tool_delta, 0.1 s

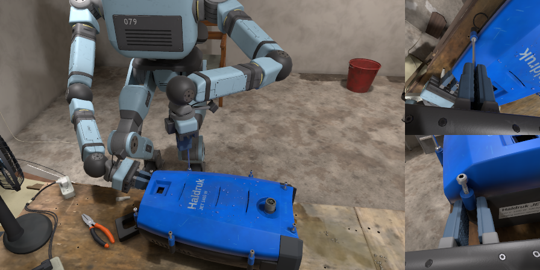R -173 641 659, 95 27 -17, -18 0 -98, 15. L -59 508 678, 0 100 0, 38 0 -93, 3. Camera 742, -1 57 82, 100 1 0

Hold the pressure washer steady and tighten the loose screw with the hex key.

R500500500500500500485 L500500497500500497497
